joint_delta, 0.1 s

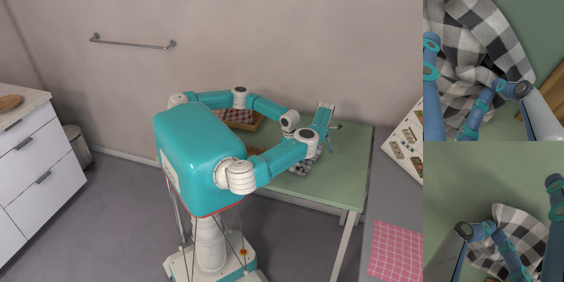R joints 90 15 -73 35 92 -84 -160, 606 -66 52, -1 8 -100, -96 -29 -1, 0, tips 0 -6 123, 75 0 122, 0 5 121, -76 0 122. L joints 85 14 -71 76 80 -87 99, 454 -49 37, 2 -5 -100, -93 -36 0, 0, tips 0 7 123, 77 0 121, 0 -7 124, -77 0 121. Torso joints 371. Base. Camera -340 -948 1095, 31 72 -62, 88 -46 -9

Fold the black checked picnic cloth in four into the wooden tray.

Rt500519487i500500500m500476481r500500500 L500500500500500500500520t500513499i515500491m500488499r485500491 B500500500
